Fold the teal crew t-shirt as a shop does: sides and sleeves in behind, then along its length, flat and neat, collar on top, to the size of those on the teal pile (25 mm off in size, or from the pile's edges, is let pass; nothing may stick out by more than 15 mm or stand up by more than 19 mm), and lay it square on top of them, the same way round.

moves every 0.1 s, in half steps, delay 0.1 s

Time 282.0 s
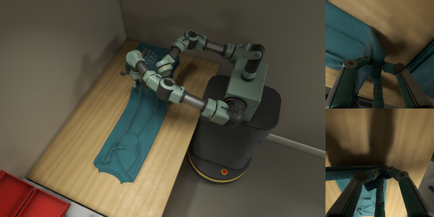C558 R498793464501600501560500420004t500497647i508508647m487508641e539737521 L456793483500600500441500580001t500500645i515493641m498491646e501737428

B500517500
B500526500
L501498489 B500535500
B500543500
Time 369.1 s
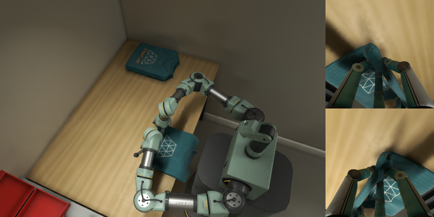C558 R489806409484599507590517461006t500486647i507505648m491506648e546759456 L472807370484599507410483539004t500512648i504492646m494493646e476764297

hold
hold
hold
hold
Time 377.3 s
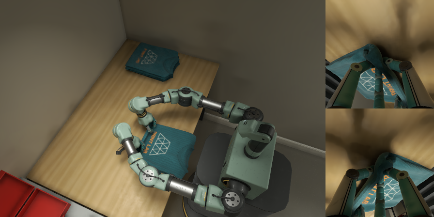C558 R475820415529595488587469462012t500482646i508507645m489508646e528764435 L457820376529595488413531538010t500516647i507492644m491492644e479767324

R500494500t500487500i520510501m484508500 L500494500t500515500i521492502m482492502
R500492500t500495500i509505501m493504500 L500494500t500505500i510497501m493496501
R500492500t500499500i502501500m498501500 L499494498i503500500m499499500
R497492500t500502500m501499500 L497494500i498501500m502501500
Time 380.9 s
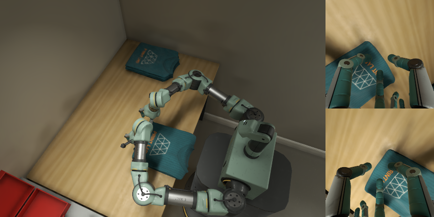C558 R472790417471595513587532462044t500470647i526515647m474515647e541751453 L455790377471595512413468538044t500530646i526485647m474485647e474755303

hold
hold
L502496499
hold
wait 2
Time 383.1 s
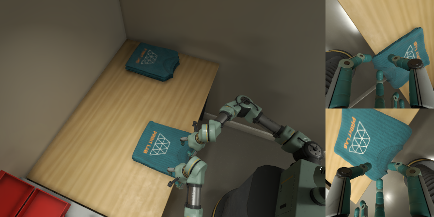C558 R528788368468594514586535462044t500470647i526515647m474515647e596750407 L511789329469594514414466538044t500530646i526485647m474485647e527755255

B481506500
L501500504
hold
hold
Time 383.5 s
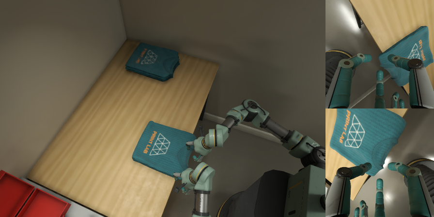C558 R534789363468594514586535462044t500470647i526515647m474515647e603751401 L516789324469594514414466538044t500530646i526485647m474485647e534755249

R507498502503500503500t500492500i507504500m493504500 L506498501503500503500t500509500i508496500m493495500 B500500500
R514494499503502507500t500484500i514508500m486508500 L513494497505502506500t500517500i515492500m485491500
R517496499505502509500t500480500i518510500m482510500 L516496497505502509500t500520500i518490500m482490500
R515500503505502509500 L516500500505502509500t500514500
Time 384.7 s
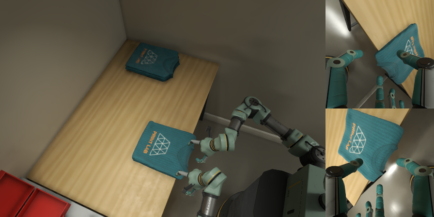C558 R539791367455586524577552463088t500448647i545526647m455526647e608752406 L521791327455586524423449537088t500552646i545474647m455474647e534760247

R521510506511504517500 L521512506511504517500
R522514508511504517500 L521512506509504518500
R522516508511506517500 L521514506511506520500
R521516506511506520500 L521516506511506520500
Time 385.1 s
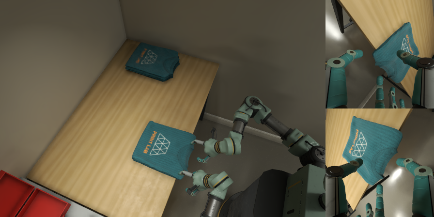C558 R542794368447579531571561465088t500448647i545526647m455526647e610754408 L524794328447579530429439536088t500552646i545474647m455474647e534764246

R519516508511506520500 L521518506512506518500
R519516508512504518500 L521518506512504518500
R519520508512504518500 L521520506512504518500
R521520506512504518500 L519520508511504520500e510556502
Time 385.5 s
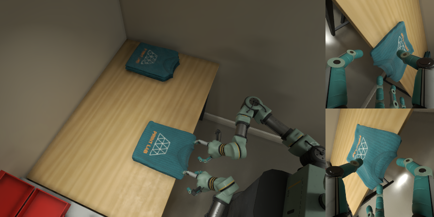C558 R545797370440570537562571467088t500448647i545526647m455526647e612757410 L527797330440571537438429533088t500552646i545474647m455474647e535771246

R521522506511506520500 L519522508511506520500
R519522508511506520500 L519522508512506521500
R516524507514506520500 L519522508514506520500
R516524507514506520500 L519524508514504520500
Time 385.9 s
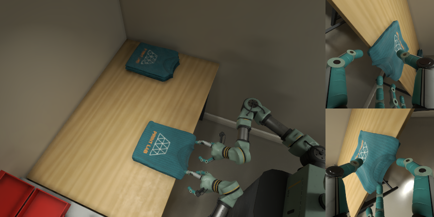C558 R547801372433560544553580470088t500448647i545526647m455526647e613762411 L529801331433560544448420530088t500552646i545474647m455474647e536780246

R518526506512504518500 L519524508512504518500
R517526505511504520500 L518526506511504520500
R515526506512504518500 L516526507511506520500
R515524506512506518500 L516526507511506520500
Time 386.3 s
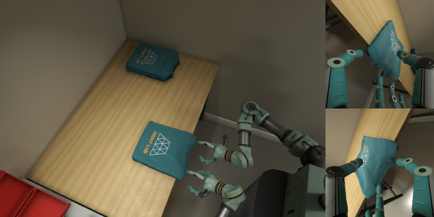C558 R550805373428549549542587475088t500448647i545526647m455526647e614768410 L532805333428549549458413525088t500552646i545474647m455474647e539789245

R514526504511506517500 L513524507511506517500
R514526504509504518500 L513526507511504517500
R511526504511504517500 L512526506511504517500
R511524504511504517500 L512526506510504515500
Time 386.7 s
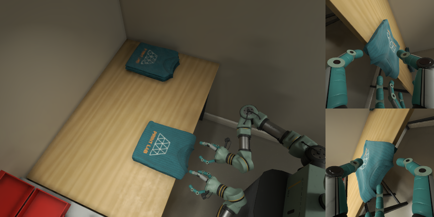C558 R551809375425538554532592479088t500448647i545526647m455526647e614777409 L534809335425539554468408521088t500552646i545474647m455474647e541795244

R511524504510504515500 L511524507510504515500
R510524502509504514500 L509524505509504514500
R510522502509504514500 L509522505509504514500
R508520501507504512500 L509520505509504514500
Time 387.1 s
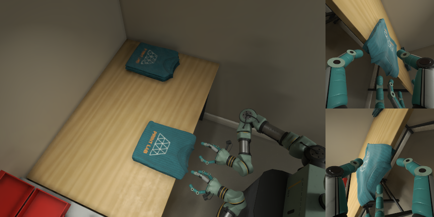C558 R553814376424529558524596484088t500448647i545526647m455526647e616785408 L535814336424529558476404516088t500552646i545474647m455474647e543799243

R508520501507502512500 L508520504507504512500
R507518502506502511500 L508518504506504511500
R507516502506502511500 L505516503505502509500
R506514501 L505512503505502509500
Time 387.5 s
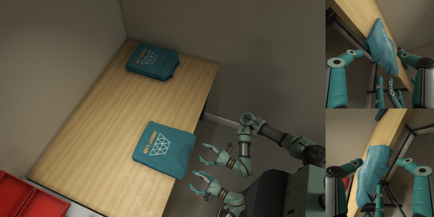C558 R554817377423521560517598487088t500448647i545526647m455526647e618790407 L536817337423521561483402513088t500552646i545474647m455474647e544801242

R504508499504502505500 L504508502
hold
hold
L503498497
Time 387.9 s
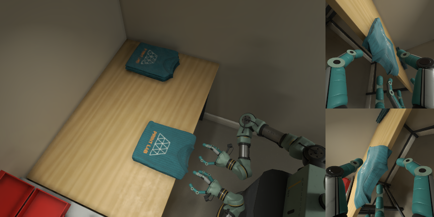C558 R554819377423518561514598489088t500448647i545526647m455526647e618793406 L537819337423517561487402511088t500552646i545474647m455474647e545803242

hold
Rt500495500i504503500m496502500 Lt500504500i504498500m496498500
R503502500t500491500i508505500m492505500 L503502500t500509500i508495500m492495500
R503506503500498500500 L503506503500498500500
R503510503 L503510503
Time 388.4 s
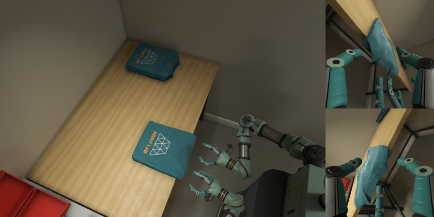C558 R554819377423518562514598489096t500444647i549528647m451528647e618793406 L537819337423518561487402511096t500556647i548472647m452472647e545803242

R503512503500496500500 L504512505500496500500
R504514502500496500500 L503514503500496500500
R504514505500494500500 L504516505502496499500
R504514505 L504516505502496499500
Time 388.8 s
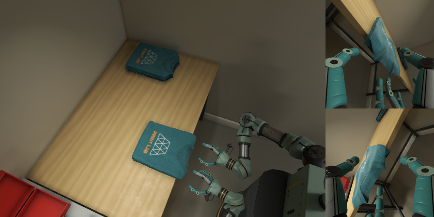C558 R554822378422518560514598489105t500439647i553530647m447531647e618791407 L537821338422518560486402511106t500561646i553469647m447469647e547805244

R501516504500494500500 L502516506500494500500
R501516504 L501516507
R499514506500494500500 L499514506501494502500
R498514504500494500500 L498514507501494502500
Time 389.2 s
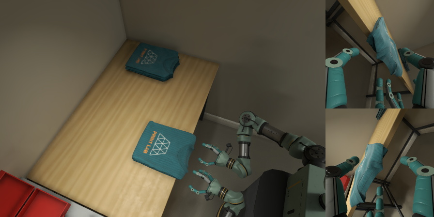C558 R554825379420517558514598490106t500439647i553530647m447531647e618789408 L537825339420518558486402511106t500561646i553469647m447469647e548808246

R497512505500494500500 L498514507500494500500
R494512505500494500500 L495512507500494500500
R492512506500494500500e497484505 L492512506500494500500
R489508509500494500500e499486506 L489510509502494499500
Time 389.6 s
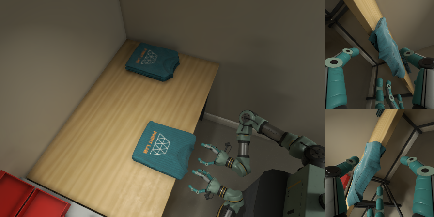C558 R554828380418518555515598490106t500439647i553530647m447531647e617786408 L537828341418517555486402510106t500561646i553469647m447469647e550810248

R488508510500494500500e502488506 L488508510502494499500
R485506510 L485506510
R482506509 L482504509500496500500
R479502509 L479502509
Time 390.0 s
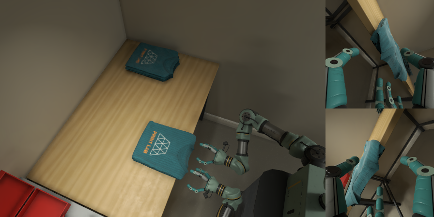C558 R551830382416517552515598491106t500439647i553530647m447531647e617784409 L534830342417518552485402509106t500561646i553469647m447469647e551811250

R476500509e492492496 L476502512
R473500511e494492499 L473500511
R473500511e495496497 L472500513
R472500513 L472498513
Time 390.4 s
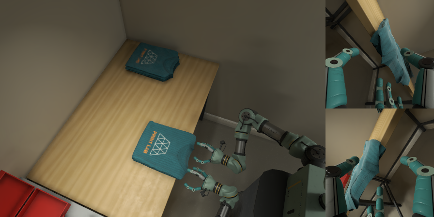C558 R547830384416518552515598491106t500439647i553530647m447531647e616783409 L530830344416517551485402509106t500561646i553469647m447469647e550810251

R469498512 L470498514
R467498514 L467498514
R467496514e489486496 L467498514
R469496512e496496498 L467498514
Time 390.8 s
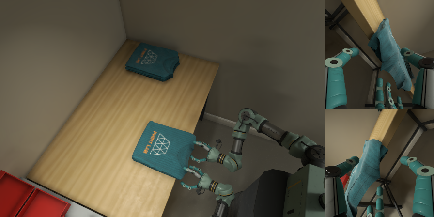C558 R542831386416517552515598491106t500439647i553530647m447531647e614781408 L525831347416517551485402509106t500561646i553469647m447469647e549807253

R469496512e496496498 L469496512
R469496512 L469494512
R470496511 L470496511
R474496509 L474496509
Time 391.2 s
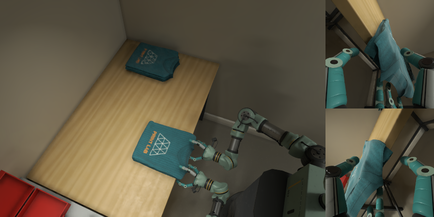C558 R536831389416518552515598491106t500439647i553530647m447531647e614780408 L519831350416517551485402509106t500561646i553469647m447469647e547804255

R478496508 L478496508
R487496506 L487496506
R494496502 L494498502
hold
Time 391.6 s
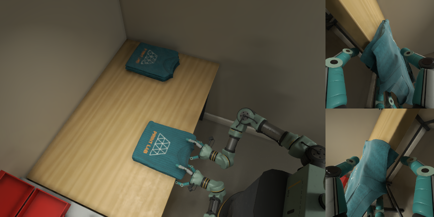C558 R532831390416518552515598491106t500439647i553530647m447531647e612778407 L515830351416517551485402509106t500561646i553469647m447469647e546802256

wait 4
L502496496
hold
hold
hold
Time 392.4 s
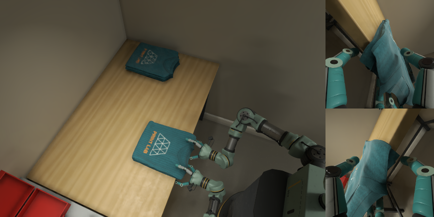C558 R531831391416518552515598491106t500439647i553530647m447531647e612778407 L514831351416518551485402509106t500561646i553469647m447469647e546802256

Rt500505500i497498500m503498500 L502498499t500492500i497502500m503502500
R502498499t500513500i490494500m510494500 Lt500484500i490506500m509506500
Rm510494500 Lt500487500i490506500m510506500
Ri490494500m510494500 Lt500494500i490506500m510506500
Ri490494500m510494500 Lt500499500i490506500m510506500
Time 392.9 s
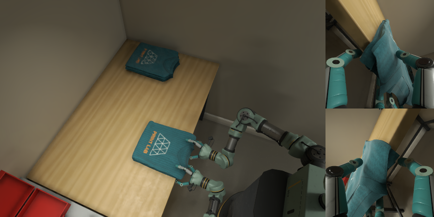C558 R531831391416518552515598491087t500450647i545526647m455526647e612778407 L514831351416518551485402509086t500548647i545474647m454474647e546802256

Rt500502500i490494500m510494500 Lt500498500i490506500m510506500
Rt500509500i496498500m504497500 Lt500491500i496503500m505502500
Rt500506500 Lt500495500i496502500m504502500
Rt500504499i494497499m506497499 Lt500495500
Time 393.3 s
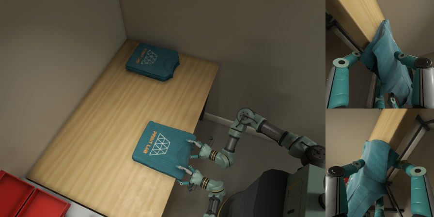C558 R531831391416518552515598491068t500455647i535520647m465520647e612778407 L514831351416518551485402509067t500544647i535480647m465480647e546802256

Rt500504500i497498500m503499500 Li496502499m504502499
Rt500505499i495497499m505497499 Lt500493499i491505498m509505498
Rt500511498i490494497m510494497 Lt500497499i497502499m504502499
Rt500501500i501501500m499501500 Lt500499500i502499501m498499501
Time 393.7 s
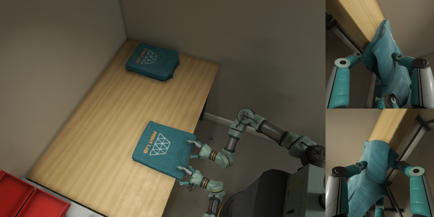C558 R531831391416518552515598491059t500461647i532518647m468518646e612778407 L514831351416518551485402509057t500539647i531482646m469482646e546802256

hold
hold
hold
R500500497
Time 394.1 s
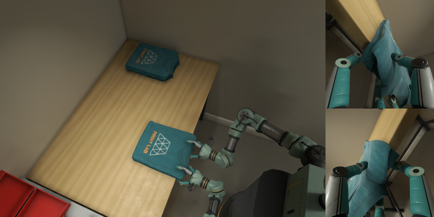C558 R531831391416518552515598491059t500462647i532519646m468519646e612778407 L514831351416517551485402509059t500538647i532482647m468481647e546802256

L500500497498502501500
hold
hold
Rt500501500
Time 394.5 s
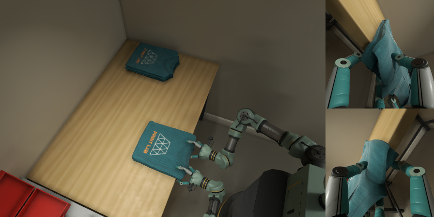C558 R531831391416518552515598491060t500461647i533519646m467519646e612778407 L514831351416517552485402509059t500538647i532481647m468481647e546801255

R503498497
hold
Rt500502500
hold
Lt500499500
hold
Rt500502499
hold
Rt500503499
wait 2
R502498499501498502500 L502498499t500498500
R502500499 L503500500
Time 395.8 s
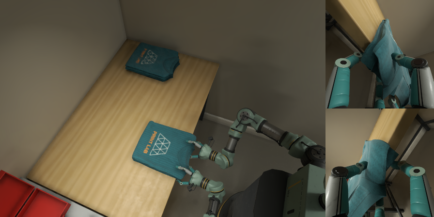C558 R531831390416518552515598491060t500462646i533519646m467519646e612778407 L514831351416517552485402510059t500538647i532481647m468481647e546801255

hold
R503500497 L503502500502498499500
R505500496t500503500 L503500497e499498506
R506500495 L506500498
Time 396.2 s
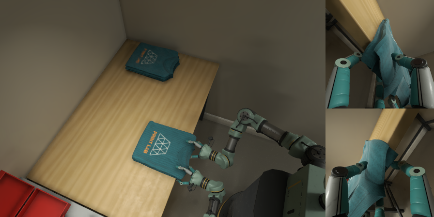C558 R531831391416517551514599491060t500461647i533519646m467519646e612779407 L515831352416517552485402509059t500538647i532481647m468481647e546802256

R508498494 L507498497500500500500
R511498494t500504499 L509498495t500498499
R512498493t500505499 L512498493
R513498494 L514498491
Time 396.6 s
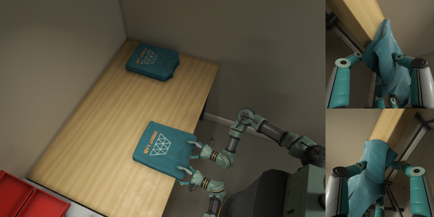C558 R532831390416517551514599491060t500461647i533519646m467519646e612779407 L515831351416518551485402509060t500539647i532481647m468481647e546802256

R513498494 L515498493
R515498493 L513498494t500497499
R515498493 L513498494
R515498493 L512496493
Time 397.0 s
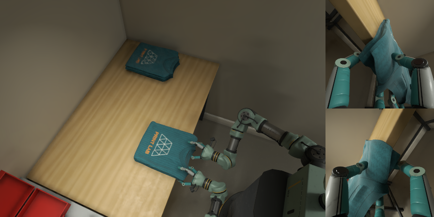C558 R534831389416517551514599491060t500462647i533519646m467519646e613780408 L518831350416518551485402509060t500539646i532481647m468481647e547803255

R512500493t500504499 L512498493
R512500493t500504499 L511498494
R511498494 L511498494
hold
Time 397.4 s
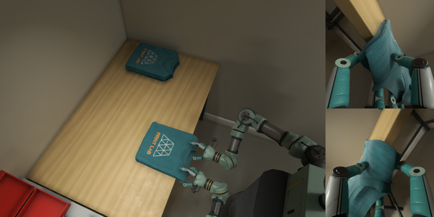C558 R537832388416517551514599491059t500463646i533519646m467519646e614781408 L520832349416518552485402509059t500538646i532481647m467481647e547804255

Lt500498500
R503496497 L503496497
Rt500501499
hold
R502498499 L502498499t500500501
Rt500500501
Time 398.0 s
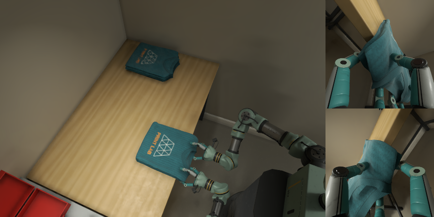C558 R537831388416517551514599491058t500464646i533519646m467519646e615782408 L520831349416517551485402509059t500537647i532481647m467481647e547804254

hold
Rt500500501
Rt500499500
Lt500500499
R502496499t500505500i496497500m504497500 L502496499t500493500i495503500m505503500
R500492497t500505500e493490498 L502494499t500494500
R500490497t500505500 L502490499t500494500i495503500m505503500
R500488497t500505500i496498500m504498500 L502490499t500493499i495503499m505503499
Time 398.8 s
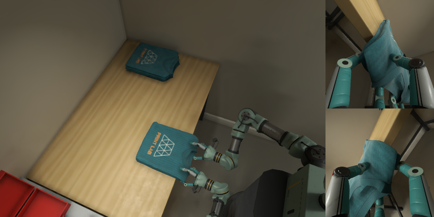C558 R537831388416517551514599491052t500466647i530517646m470517646e615781408 L520831349416517551485402509050t500534647i528484647m471483647e547804254

R502490499t500505500i496498500m504498500 L500490497t500493499i495503499m505503499
R502488499t500506500i496498500m504498500 L500490497t500493500i495503500m505503500
R502488499t500506500i496498500m504498500 L502490499t500494499m504503500
R502488499t500506499i496498500m504498500 L502488499t500493499i496502500m504503500
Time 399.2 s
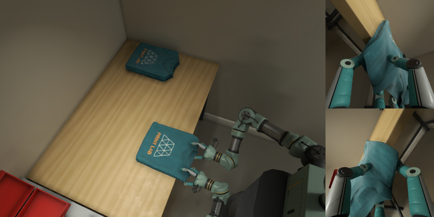C558 R537830388416517551514599491042t500471647i525515646m474515646e614780408 L520830349416517552485402509039t500528647i523487646m476486647e547804254

R502488499t500506499i496498500m504498500 L503488497t500493499i496503500m505503500
R502488499t500506499i496497500m504498500 L503488497i496503500
R502488499t500505500i496497500m504497500 L503490497t500494500i496503500m505503500
R500488497499502498500t500505500i496497500m504497500 L502490499t500494500i495502500m505503500
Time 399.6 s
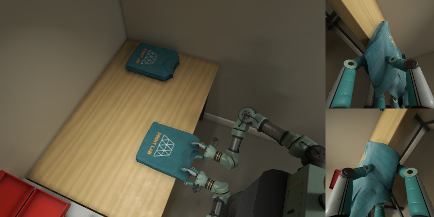C558 R537828388416517551514599491031t500478646i521512647m479513647e615779409 L520828349416518552485402509028t500523647i519489647m481489647e547803254

R500490497t500505500i496498500m504497500 L500488497t500494500i495502500m505503500
R500488497t500505500i496498500m504498500 L500488497t500493499i495503500m506503500
R502490499t500506500i496498500m504497500 L500488497t500492499i495503500m506503500
R502488499t500506500i495497500m505497500 L502490499t500492499i495504500m506504499
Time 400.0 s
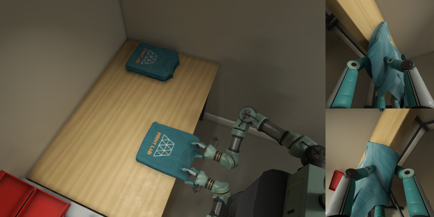C558 R537827388416518552515598491022t500482647i517510647m483510647e615779409 L520827349416517551485402509018t500518648i514491647m486491648e547803254

R502488499t500506500i495497500m505497500 L502490499t500497499i494504499m507504499
R502488499t500507499i495497500m505497500 L502490499t500498498i493504498m507505498
R502488499t500508499i495497500m505497500 L502488499i493505498m507505498
R502490499t500508498i494496499m506497499 L502488499i493504498m507505498
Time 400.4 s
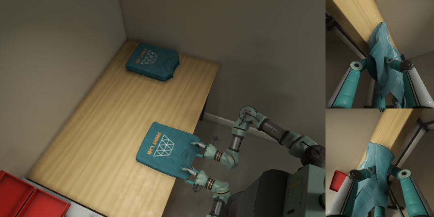C558 R537825388416518552515598491012t500487648i513508648m487508648e615778410 L520825349416517551485402509012t500517648i511493648m490494648e546803254

R500490497t500503498i494495499m507496499 L503488497i493504499m507504499
R500488497i493495499m507495499 L503490497t500491496i491505494m510505494
Rt500509496i493495496m507495496 L503490497t500484493i484510489m517509488
Rt500516493i486491491m513492491 Lt500479490i478513484m523512483
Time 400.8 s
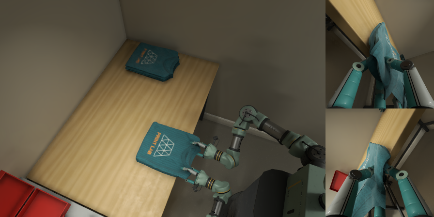C558 R537824388416518552515598491008t500487648i510507649m490506649e615777410 L521824349416518552485402509009t500517648i509495648m491496648e546802254

Rt500521490i480487485m519488486 L500494497
Rt500521489i480486485m520487485 Lt500482491
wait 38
R502496499
R502490499e496490498 L502492499e497486503
R502480499e496480498 L502482499e497476503
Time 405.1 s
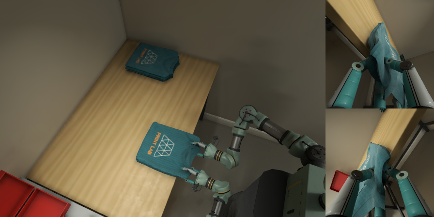C558 R537823388416518552515598491005t500490648i508507648m492507647e615777410 L520824349416517551485402509007t500515647i509495647m492496648e546802254

R503466497e495466497 L502466499e497464503
R503454497e496456498 L503454497e498456501
R503442497e497446500 L503442497e497448500
R502436499e498442501 L502436496e497444500
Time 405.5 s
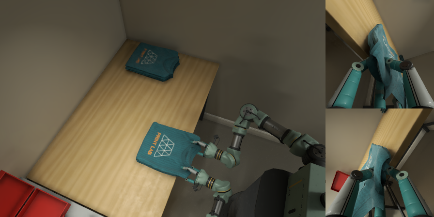C558 R537819388416518552515598491005t500490648i508508648m492507647e615772410 L520819349416517552485402509007t500515647i509495647m492496648e546797254

R502438499e497444500 L500440497e497444500
R502444499e499448498 L502444499e498446501
R502446499e497448497 L502446499e498446501
R502446499e497448497 L502444499e500446500
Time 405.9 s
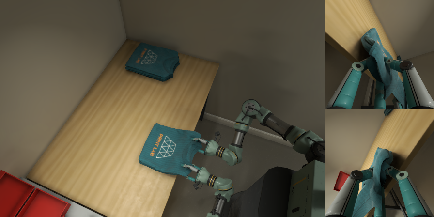C558 R537809388416518552515598491005t500490648i508508648m492507647e615763410 L520809349416518551485402509007t500515647i508495647m492496648e545788254

R502444499e497446497 L502444499e500444500
R500440497e497442497 L502440499e500442500
R500438497e496442498 L503440497e498440501
R502442499e496444498 L503442497e498444501
